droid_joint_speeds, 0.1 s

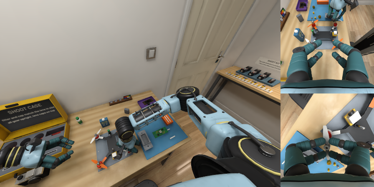R joints 73 32 -101 119 67 -80 44, 333 -59 874, 0 -1 -100, 69 72 0, 5, tips 19 -11 108, 19 11 107, -19 11 107, -19 -10 107. L joints 56 81 -73 113 131 -57 9, 394 194 989, -2 -79 -62, -100 2 0, 26, tips 19 21 131, 19 -21 131, -19 -21 131, -19 21 131. Torso joints 748. Base. Camera 129 -34 1456, 67 -32 -67, -42 -91 0

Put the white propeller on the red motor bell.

[-0.01, -0.02, -0.01, -0.01, -0.02, 0.02, 0.08, 0.99, 0.000, 0.000, 0.000, 0.000, 0.000, 0.000, 0.000, 0.000, 0.000, 0.000, 0.000, 0.000, 0.00, 0.00, 0.00, 0.00, 0.00, 0.00, 0.00, 0.77, 0.000, 0.000, 0.000, 0.000, 0.000, 0.000, 0.000, 0.000, 0.000, 0.000, 0.000, 0.000, -0.001, 0.000, 0.000, 0.00]
